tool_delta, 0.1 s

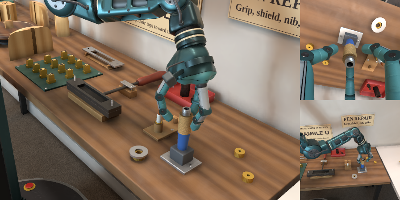R 96 381 636, 0 100 0, -46 0 89, 53, tips 0 -35 152, 30 18 153, -30 18 153. Base. Camera 507, 2 48 88, 100 -5 0

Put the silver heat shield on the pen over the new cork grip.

R500500488500500500501t500500500i500500500m500500500 B500500500
